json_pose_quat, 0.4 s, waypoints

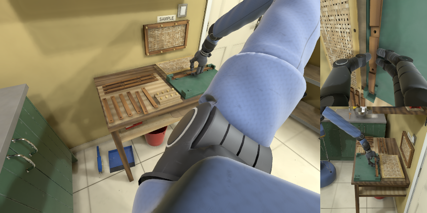R 316 -1086 50, 34 -23 -91, -73 55 -41, 12, tips 0 -18 176, 15 17 178, -15 17 178. Base. Head -63 42. Camera 89 -85 582, 34 -66 -67, -89 -45 0
{"arm": {"position": [0.316, -1.086, 0.050], "rotation": [0.104, -0.437, 0.875, -0.184], "gripper": 0.012, "thumb": [0.000, -0.018, 0.176], "index": [0.015, 0.017, 0.178], "middle": [-0.015, 0.017, 0.178]}, "base": [0.000, 0.000, 0.000], "head": [-1.098, 0.729]}

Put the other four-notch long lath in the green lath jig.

{"arm": {"position": [0.345, -1.060, 0.087], "rotation": [0.100, -0.437, 0.875, -0.180], "gripper": 0.016, "thumb": [0.000, -0.020, 0.177], "index": [0.015, 0.019, 0.178], "middle": [-0.015, 0.019, 0.178]}}
